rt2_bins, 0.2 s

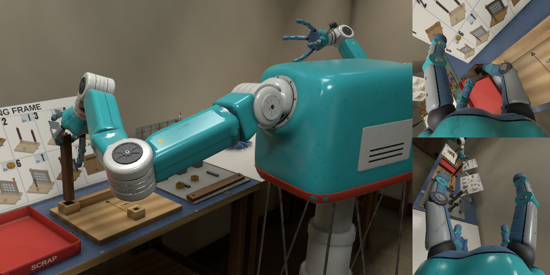R 496 -288 451, 10 99 -7, 99 -10 7, 126, tips 0 -73 123, 72 0 123, 0 72 123, -72 0 123. L 424 585 218, 63 18 -75, 25 -97 -2, 14, tips 0 12 122, 76 0 122, 0 -16 122, -75 0 122. Base. Camera -737 916 599, 79 -53 -30, -55 -84 4

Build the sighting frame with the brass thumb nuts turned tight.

0 128 128 128 128 128 128 0 128 128 128 128 128 128 128 128 128 128 128 128 129 127 125 128 128 130 254 128 128 128 128 128 128 128 128 128 128 128 128 128 128 128
